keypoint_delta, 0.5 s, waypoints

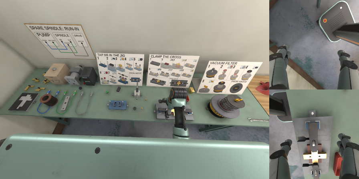R 244 672 253, 0 100 0, 5 0 100, 126, tips 0 -71 147, 12 73 147, -12 73 147. L -328 777 -2, 0 100 0, 75 0 -67, 126, tips 0 75 145, 12 -74 147, -12 -74 147. Base. Camera 1609, 0 84 54, 100 0 0

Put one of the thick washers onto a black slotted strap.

R513486504508502521497500482t500510499i500488500m500489500 L500500500 B500500500
